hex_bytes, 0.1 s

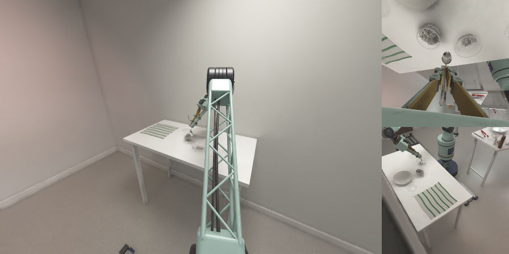R 12 384 950, -55 74 -39, 56 -1 -83, 6. Base. Camera 1474, 0 39 92, 100 0 0

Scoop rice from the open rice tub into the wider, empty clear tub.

7FE70C8027E78297C9FFF800800800
